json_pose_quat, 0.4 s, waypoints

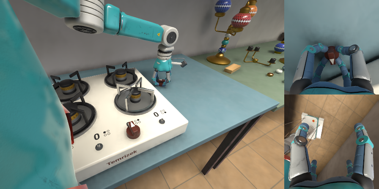R 304 -368 347, 1 1 -100, -49 -87 -1, 126, tips 0 -73 123, 72 0 123, 0 72 123, -72 0 123. L 523 415 13, -1 0 -100, -13 -99 0, 27, tips 0 20 121, 20 0 120, 0 -20 121, -20 0 120. Base. Head 52 38. Camera 130 68 339, 49 62 -61, 78 -62 0
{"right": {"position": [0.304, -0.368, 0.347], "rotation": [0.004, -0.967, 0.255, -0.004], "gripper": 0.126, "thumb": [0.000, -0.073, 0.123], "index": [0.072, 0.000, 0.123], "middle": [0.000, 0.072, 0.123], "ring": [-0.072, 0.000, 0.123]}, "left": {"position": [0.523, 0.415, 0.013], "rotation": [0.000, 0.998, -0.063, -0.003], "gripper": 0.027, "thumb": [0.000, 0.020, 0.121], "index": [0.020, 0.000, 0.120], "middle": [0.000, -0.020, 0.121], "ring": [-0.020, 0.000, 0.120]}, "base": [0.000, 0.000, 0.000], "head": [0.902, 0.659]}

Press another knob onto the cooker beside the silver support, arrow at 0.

{"left": {"position": [0.520, 0.412, 0.068], "rotation": [0.000, 0.995, -0.098, -0.003], "gripper": 0.012, "thumb": [0.000, -0.009, 0.100], "index": [-0.019, 0.000, 0.089], "middle": [0.000, 0.018, 0.090], "ring": [0.019, 0.000, 0.089]}, "head": [0.900, 0.658]}
